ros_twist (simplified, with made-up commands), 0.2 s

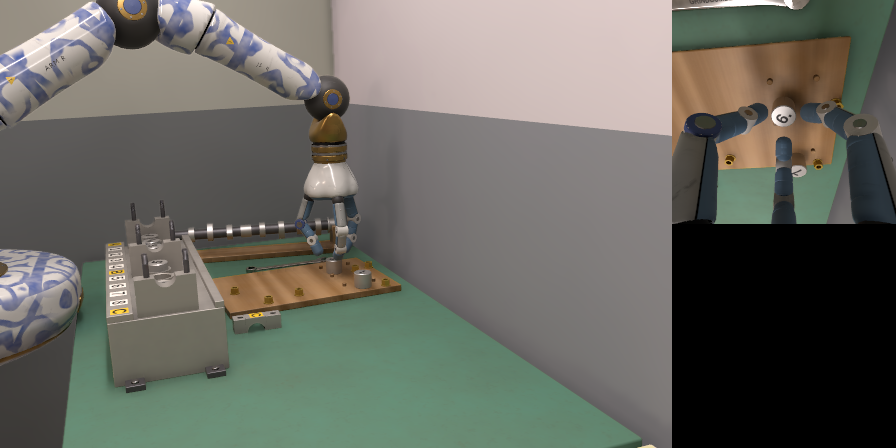R 637 64 55, 0 0 -100, 86 -52 0, 37, tips 0 -26 147, 23 14 146, -23 13 147. Base. Camera 306 -1027 353, 29 93 -22, 95 -30 -4

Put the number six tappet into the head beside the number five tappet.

twist: {linear: {x: 0.000, y: 0.002, z: -0.051}, angular: {x: 0.00, y: 0.00, z: 0.00}}
gripper: {position: 0.037}
thumb: {thumb_x: 0.000, thumb_y: 0.000, thumb_z: 0.000}
index: {index_x: 0.000, index_y: 0.000, index_z: 0.000}
middle: {middle_x: 0.000, middle_y: 0.000, middle_z: 0.000}
cmd_vel: {linear: {x: 0.000, y: 0.000}, angular: {z: 0.00}}
